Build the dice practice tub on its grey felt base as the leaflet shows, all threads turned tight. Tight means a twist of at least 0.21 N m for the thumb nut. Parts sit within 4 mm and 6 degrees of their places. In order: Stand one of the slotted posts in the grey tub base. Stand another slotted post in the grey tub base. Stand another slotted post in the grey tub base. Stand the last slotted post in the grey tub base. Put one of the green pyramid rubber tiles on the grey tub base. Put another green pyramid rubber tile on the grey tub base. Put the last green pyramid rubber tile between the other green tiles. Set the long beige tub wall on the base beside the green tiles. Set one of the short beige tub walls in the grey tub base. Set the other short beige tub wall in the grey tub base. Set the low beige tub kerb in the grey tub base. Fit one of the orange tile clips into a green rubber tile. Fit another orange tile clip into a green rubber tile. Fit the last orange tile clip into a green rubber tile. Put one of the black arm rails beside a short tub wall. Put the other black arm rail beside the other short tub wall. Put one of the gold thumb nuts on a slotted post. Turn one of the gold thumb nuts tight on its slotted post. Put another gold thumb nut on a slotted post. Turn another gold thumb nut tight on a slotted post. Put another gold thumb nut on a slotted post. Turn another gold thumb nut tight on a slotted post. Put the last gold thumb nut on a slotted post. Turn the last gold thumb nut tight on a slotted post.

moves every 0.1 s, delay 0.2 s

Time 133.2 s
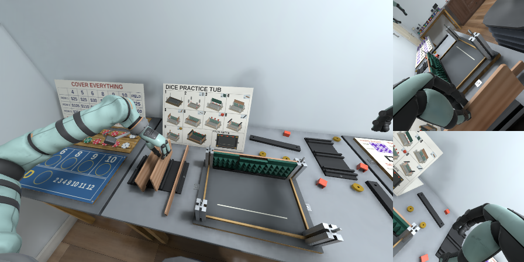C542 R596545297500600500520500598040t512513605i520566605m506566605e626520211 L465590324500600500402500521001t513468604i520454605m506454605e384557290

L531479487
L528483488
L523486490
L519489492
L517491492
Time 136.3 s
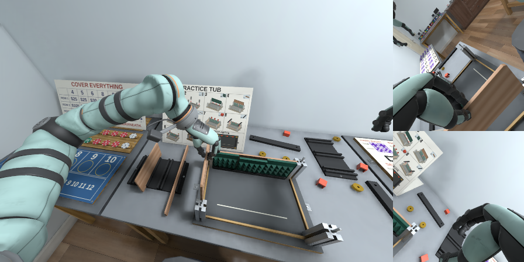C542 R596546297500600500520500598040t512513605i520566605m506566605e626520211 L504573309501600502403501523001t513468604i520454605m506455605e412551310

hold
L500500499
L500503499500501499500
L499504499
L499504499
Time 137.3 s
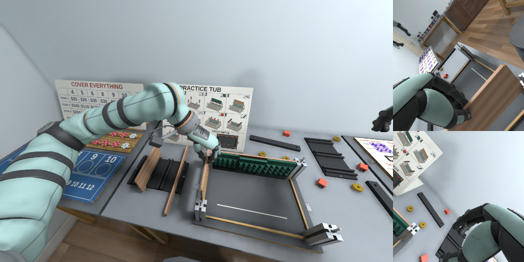C542 R596546297500600500520500598040t512513605i520566605m506566605e626520211 L504577308503600503403502525001t513468604i520454605m506455605e411554310

hold
L499499499
L499503499
L499508499
L499512499
L498514500
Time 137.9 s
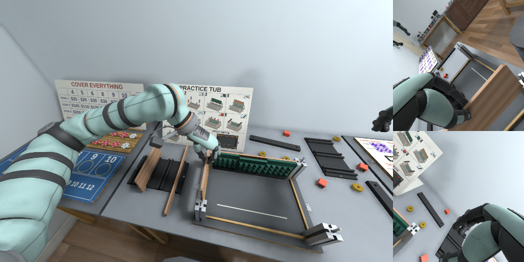C542 R596546297500600500520500598040t512513605i520566605m506566605e626520211 L504578309503600503403502525001t513468604i520454605m506455605e411555310

L498513500
L499510499
L499505499
hold
hold
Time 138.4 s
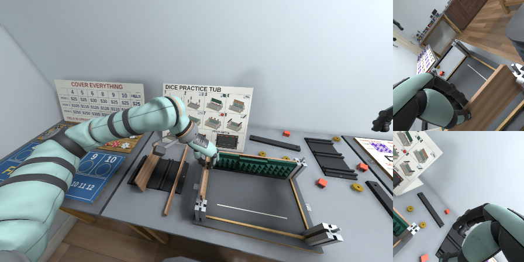C542 R596546297500600500520500598040t512513605i520566605m506566605e626520211 L504586309503600503403502525001t513468604i520454605m506455605e410560309

L500499499
L501501498499500501500
L500505498
L499509499
L499513499
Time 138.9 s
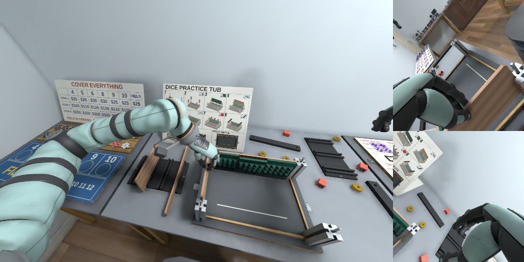C542 R596546297500600500520500598040t512513605i520566605m506566605e626520211 L504587309502600502403501525001t513468604i520454605m506455605e411561309

L499516499
L499513499
L499509499e501511498
L500507499501500500500
L500505499
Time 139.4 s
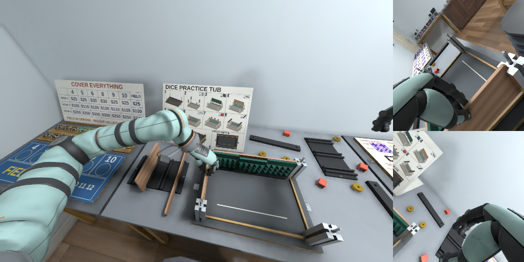C542 R596546297500600500520500598040t512513605i520566605m506566605e626520211 L504594309502600502403501525001t513468604i520454605m506455605e411565308

L499502499
hold
hold
Lt501492498i499504499m499505498
Lt500497499i500501499m500502499
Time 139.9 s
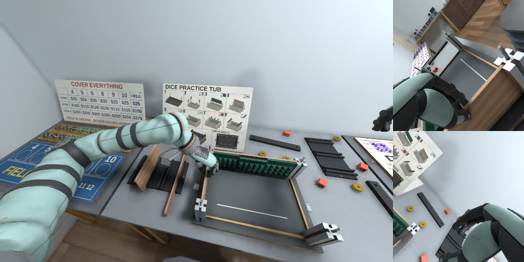C542 R596545297500600500520500598040t512513605i520566605m506566605e626520211 L504596309502600503403501525002t513469605i520454605m505455605e411567307

Lt500501500i500499500m500499500
Lt500501500i500498500m500499500
Lt500502500i500498500m500498500
Lt500502500i500497500m500497500
Lt500505500i500495500m500493500
Lt500504500i500495500
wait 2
L499498499
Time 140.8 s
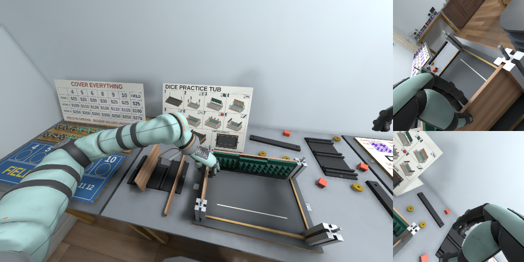C542 R596545297500600500520500598040t512513605i520566605m506566605e626520211 L504597309501600503403501525013t513474605i520448605m506448605e411567307

L498492500500499500500
R498499499t500504500i500497500m500497500 L496486500500497500500t500502500i500498500m500498500
R493500500500498500500t500506500i500495500m500495500 L491483501500495500500t500508500i500492500m500492500
R486502501500496500500t500506500i500495500m500495500 L487483503500492500500t500512500i500488500m500488500
R477504503500494500500t500506500i500495500m500495500 L485484504500490500500
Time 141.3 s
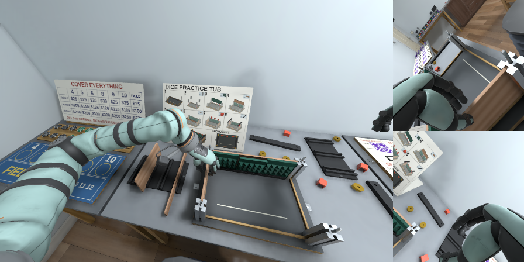C542 R595546297500600500520500598038t512514605i520564605m506564605e626520211 L503593309501600503402501522017t513476605i520446605m506445605e410565307

R470507505500491500500t500502500i500497500m500497500 L484486504499490500500
R461509507500488500500t501505499i500497500 L484487504499490500500
R455511508500486500500t500502500i500498500m500498500 L484488504500490500500
R451513508500486500500t500504499 L483487505500489500500
R449513509501485501500t500507498i500496499m500496499e490489536 L482486505500488500500
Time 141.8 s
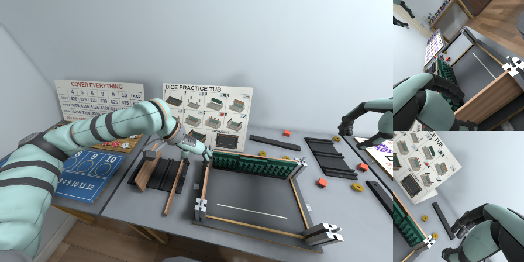C542 R577551301501600499500501600024t513522604i520558605m506559605e625516222 L494585312501600502400501501040t512487605i520434605m506434605e400557304

R448513509501484501500t499500500i500499500m500499500 L478484506500485500500
R448513508500484501500t500498500 L475482507500483500500
R449513509500484501500 L473482507499482500500
R449514509500485501500 L473481507499482500500
R449514509501485500500 L473480508500482501500
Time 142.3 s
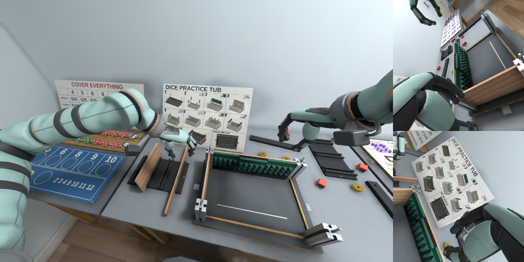C542 R549559307501600499471501596021t513523604i520556605m506557605e618512244 L482577316500600502404501472040t512487605i520434605m506434605e389547295

R449513509501484500500 L473480508500481501500
R449513509500484501500 L473480508500481500500
R449513509500485501500e468507539 L473480508500482500500
R450513509501485501500e466509536 L473480507499482500500
R450513510501484501500 L473480507499482500500
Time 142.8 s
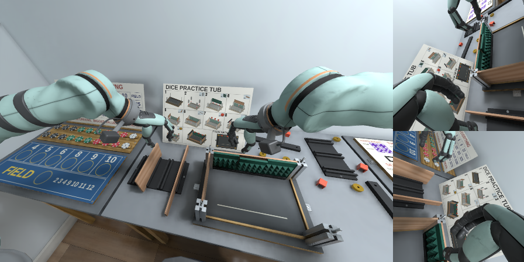C542 R523567312501600499447501585022t513522604i520556605m506557605e606513263 L468567321500600501418500442040t512487605i520434605m506434605e381537285

R450513510501484501500 L473480508500481500500
R450514509501485501500 L474480508500481500500
R450514509501485501500 L474480507500482500500
R450513510501484501500 L473480507500482501500
R452512510501485501500 L474480507500482501500
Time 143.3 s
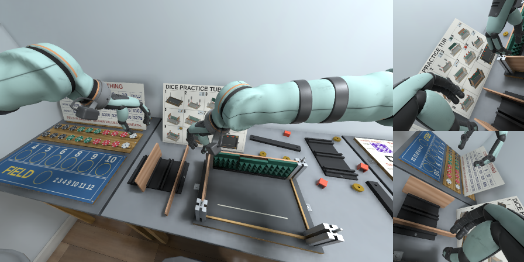C542 R493576318501600500422501563022t513522604i520556605m506557605e581522284 L451556326500600500447500415040t512487605i520434605m506434605e375526271

R455512509501486501500 L476482507500483500500
R462510507501488501500 L480484506500485500500
R468508506501490501500 L484486504500488501500
R474507505500492501500 L488489503500491501500
R478506504500493501500 L492493501501494500500
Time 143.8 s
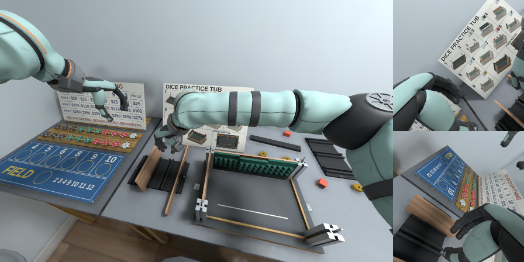C542 R471582323501600500410501543022t513522604i520556605m506557605e564532291 L440548330500600499472499404040t512487605i520434605m506434605e375524266

R479506504501493501500 L497496500501497500500
R478506504501493501500
R478506504501494500500
R479507504501494500500
R480509503501494501500
